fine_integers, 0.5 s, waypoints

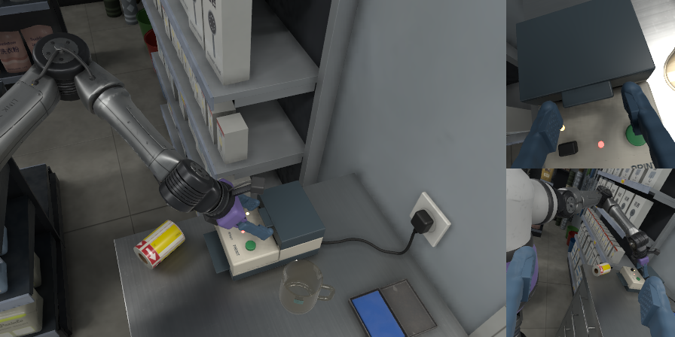R 372 -80 367, -48 87 -9, 86 49 12, 100. L 442 595 111, 46 45 -77, 71 -71 0, 60. Camera 613 142 814, -25 61 -75, 91 41 3
37174,-7974,36663,-7954,-15537,-8875,10000,44171,59539,11137,-25218,-10401,-9180,5978

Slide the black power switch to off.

37126,-8033,36674,-7948,-15539,-8882,10000,42670,58041,11538,-25892,-10673,-8015,22
